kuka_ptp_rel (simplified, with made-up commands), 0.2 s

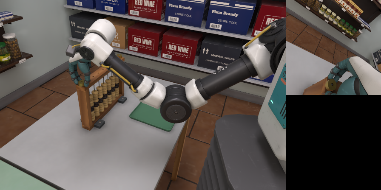R joints 45 0 87 -18 -98 24, 600 -284 230, -1 1 -100, 85 -53 -1, 26, tips 14 26 124, 24 67 126, 7 68 126, -9 40 59, -21 39 53. Torso joints 370. Base. Camera 340 381 650, 4 -82 -57, -100 -8 4

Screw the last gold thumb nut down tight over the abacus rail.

PTP_REL {A1 -0.90, A2 7.02, A3 3.53, A4 21.19, A5 -0.07, A6 -17.34}
GRIP(24.8)
